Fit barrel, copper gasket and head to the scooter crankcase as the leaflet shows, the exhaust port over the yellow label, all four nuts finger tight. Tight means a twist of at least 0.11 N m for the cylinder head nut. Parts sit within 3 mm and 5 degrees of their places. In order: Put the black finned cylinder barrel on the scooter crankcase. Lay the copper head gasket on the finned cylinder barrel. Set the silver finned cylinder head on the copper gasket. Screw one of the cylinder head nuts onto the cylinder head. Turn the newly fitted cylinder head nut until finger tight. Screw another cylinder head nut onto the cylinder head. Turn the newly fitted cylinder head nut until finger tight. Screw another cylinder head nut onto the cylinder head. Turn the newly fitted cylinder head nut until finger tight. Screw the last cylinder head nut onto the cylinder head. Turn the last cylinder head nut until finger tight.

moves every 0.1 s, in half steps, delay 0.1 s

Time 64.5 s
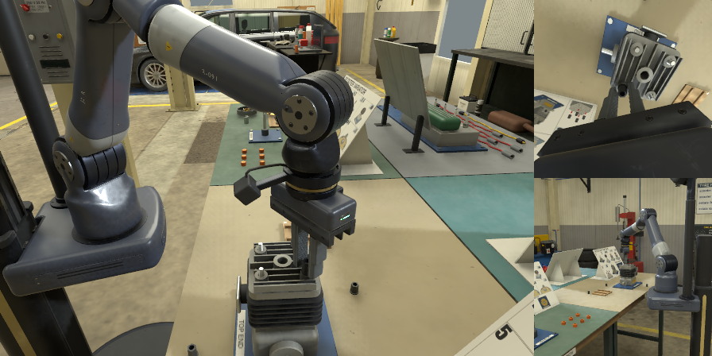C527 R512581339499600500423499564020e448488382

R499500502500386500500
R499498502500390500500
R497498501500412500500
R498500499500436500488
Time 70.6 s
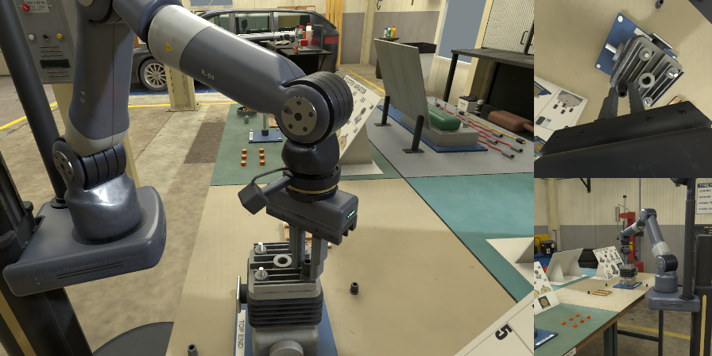C527 R512581339499600500411499546020e448488382

R498500499500390500500
R500500500500410500500
R499500502500438500488
R499498502499466497500
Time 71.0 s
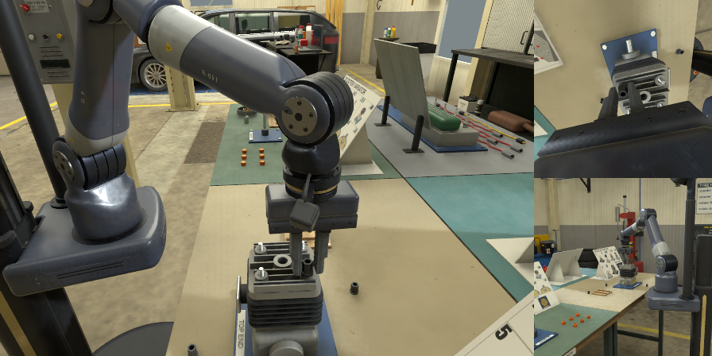C527 R512581339499600500402499478015e448488382

R497498501499486497500
R500498500500496500500
hold
hold
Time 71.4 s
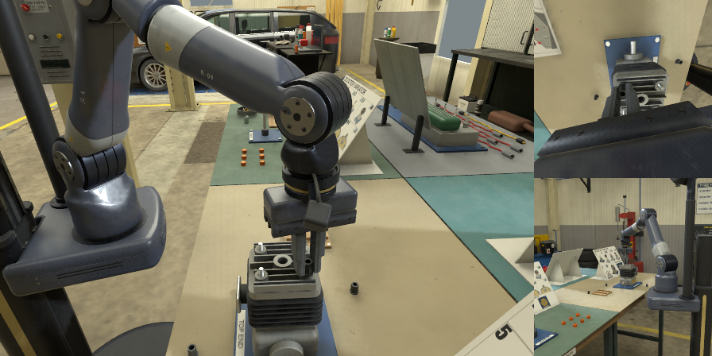C527 R512581339500600500403500475012e448488382

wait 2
R500498500500530500500
R500498500500562500500
R500498500500586500500
R498498499500606500500
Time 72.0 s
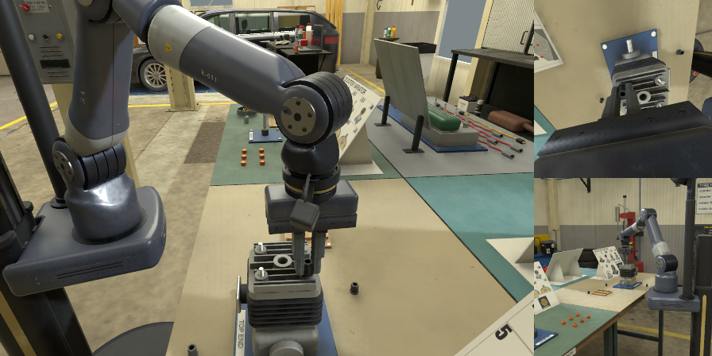C527 R512581339499600500400499506012e448488382

R497498501500612500500
R497498501500616500500
R497498501500616500500
R497498501500614500500
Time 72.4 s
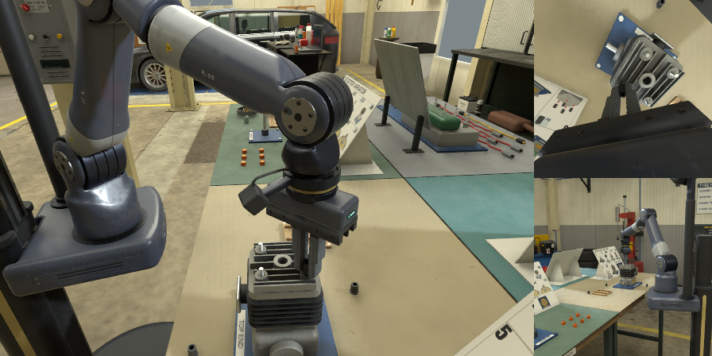C527 R513581339500600500448499586012e448488382

R497498501500614500500
R497498501500616500500
R496498503500616500500
R496498503500614500500
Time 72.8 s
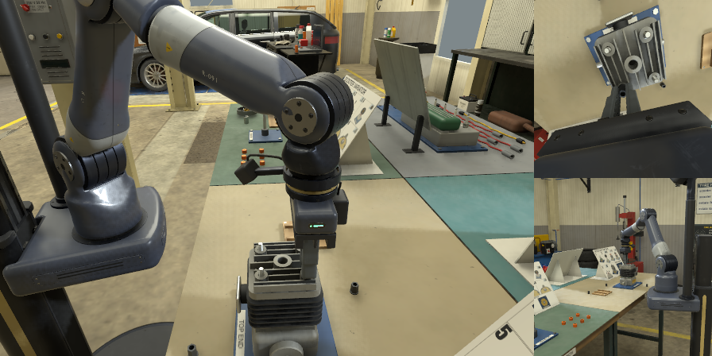C527 R513581339500600500522500598012e448488382

R496498503500614500500
R496498503500614500500
R496498503500616500500
R498498504500614500500
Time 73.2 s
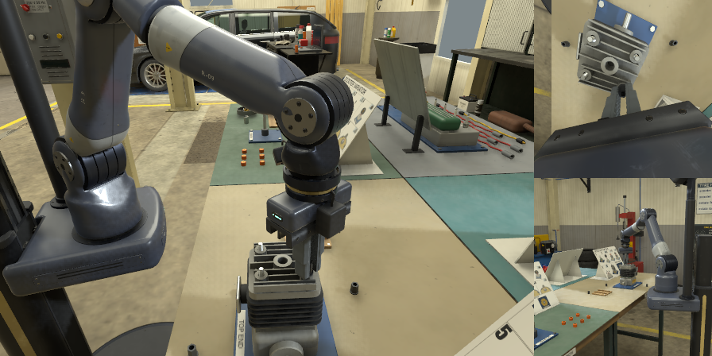C527 R512581339499600500593500536012e448488382

R498498504500616500500
R498498504500616500500
R498498504501616498500
R498498504501614498500
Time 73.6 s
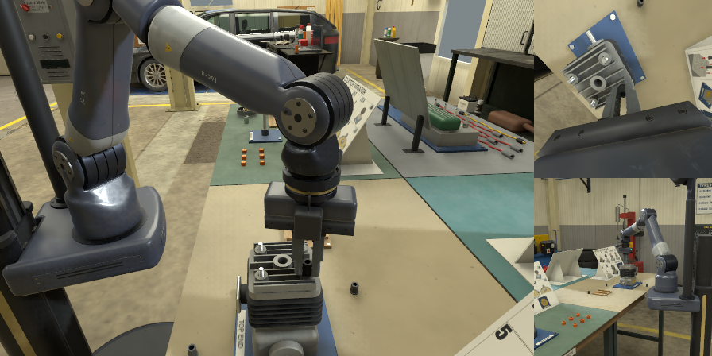C527 R512581339499600500592501461012e448488382

R500498504500614500500
R500498504500616500500
R501498503501616498500
R501498503501608498500
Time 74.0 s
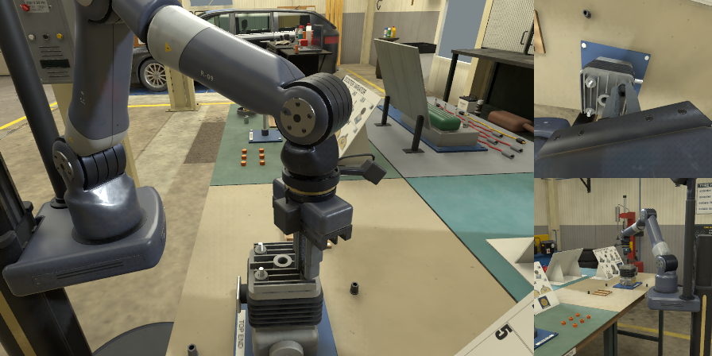C527 R512581339499600500529501404012e448488382

R501498503500584500500
R501498503500554500510
R501498503500526500508
R499498502500504500500
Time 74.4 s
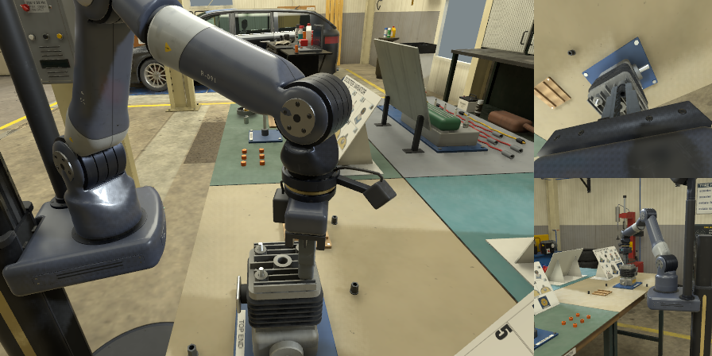C527 R512581339500600501474500403020e448488382

R498500499500478500500
R498500499500452500500
R499500502500422500500
R499498502500398500500
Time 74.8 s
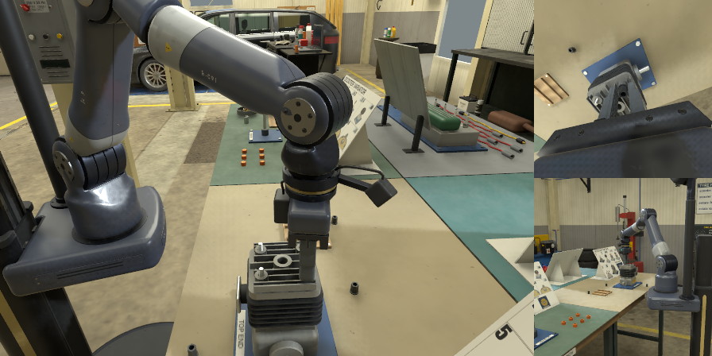C527 R512581339499600501509501400020e448488382

R499498502500388500500
R498500499500384500500
R497500501500384500500
R497500501500386500500
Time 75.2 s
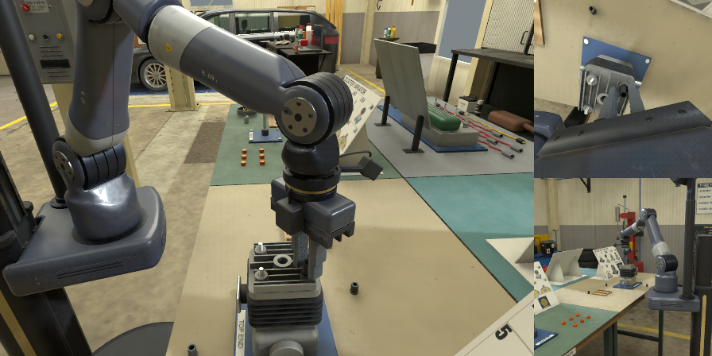C527 R512581339499600500575501434020e448488382

R499498502500384500500
R500498500500384500500
R500498500500386500500
R498500499500386500500
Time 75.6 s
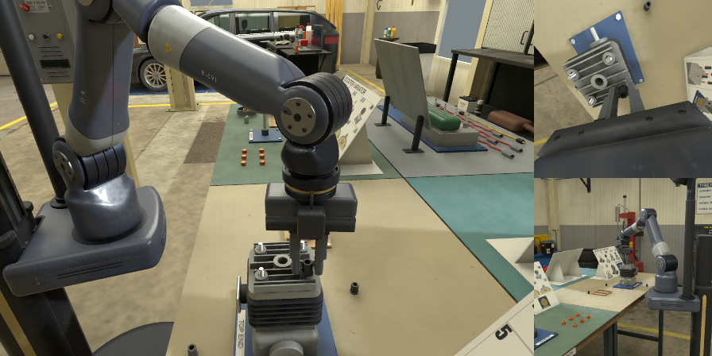C527 R512581339500600500599500514020e448488382

R497500501500384500500
R497498501500384500500
R499498502500384500500
R500500500500386500500
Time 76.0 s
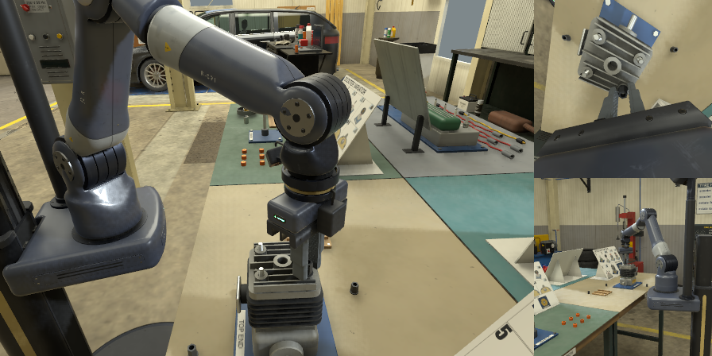C527 R512581339500600500553500585020e448488382

R500500500499384502500
R497498501499386502500
R499498502500384500500
R500498500500386500500
